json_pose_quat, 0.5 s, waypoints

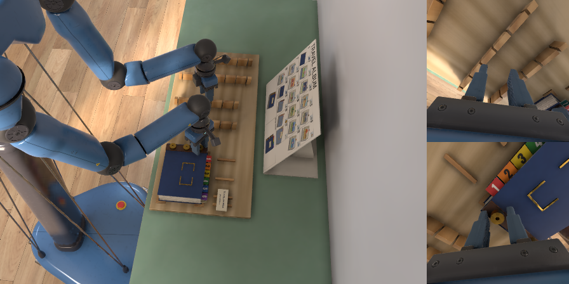R 469 80 79, -1 0 -100, -64 -77 1, 32. L 483 296 107, 1 0 -100, 46 -89 0, 37. Base. Camera 545 -805 1399, -2 57 -82, 100 4 0
{"right": {"position": [0.469, 0.080, 0.079], "rotation": [0.002, 0.941, -0.339, -0.002], "gripper": 0.032}, "left": {"position": [0.483, 0.296, 0.107], "rotation": [0.001, 0.971, 0.239, 0.003], "gripper": 0.037}, "base": [0.000, 0.000, 0.000]}

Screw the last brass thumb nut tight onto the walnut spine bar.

{"right": {"position": [0.470, 0.081, 0.079], "rotation": [0.000, 0.985, 0.172, 0.001], "gripper": 0.000}}
